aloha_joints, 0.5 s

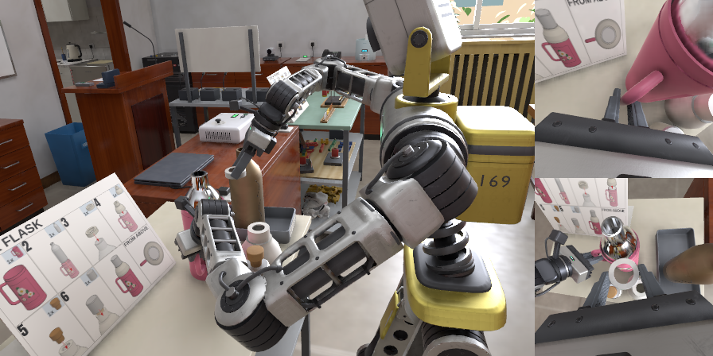R joints 100 48 -94 128 -115 75 70, 447 -121 1067, 55 14 -82, 24 -97 -1, 50. L joints 53 25 -70 93 -137 58 24, 527 5 891, 46 -40 -79, -65 -76 0, 14. Torso joints 455. Base. Camera 126 748 1441, 25 -88 -40, -97 -25 -6
[0.930, 0.443, -1.223, 1.627, -2.389, 1.014, 0.414, 0.12, 1.737, 0.842, -1.637, 2.234, -2.011, 1.308, 1.227, 0.46, 0.455, 0.000, 0.000, 0.000]

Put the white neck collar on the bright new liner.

[0.931, 0.443, -1.223, 1.629, -2.388, 1.017, 0.414, 0.00, 1.800, 0.755, -1.611, 2.089, -1.913, 1.306, 1.135, 0.37, 0.454, 0.000, 0.000, 0.000]
